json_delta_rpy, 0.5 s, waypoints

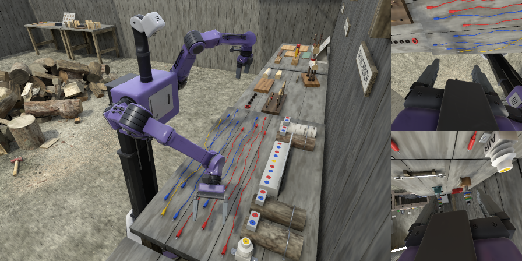R 585 -388 155, 26 -74 -62, 94 34 0, 94. L 388 492 387, -11 12 -99, -24 -97 -9, 81. Base. Camera 821 -894 883, -41 74 -53, 88 47 -2

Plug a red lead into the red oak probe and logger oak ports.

{"right": {"position": {"x": 16.4, "y": 0.9, "z": -27.2}, "rotation": {"roll": 0.0, "pitch": 0.0, "yaw": 0.1}, "grip": 0.88}, "left": {"position": {"x": 59.9, "y": 1.0, "z": -88.9}, "rotation": {"roll": 8.0, "pitch": 12.1, "yaw": -19.7}, "grip": 0.70}, "base": {"forward": -0.1, "left": 0.0, "turn_left": 0.0}}
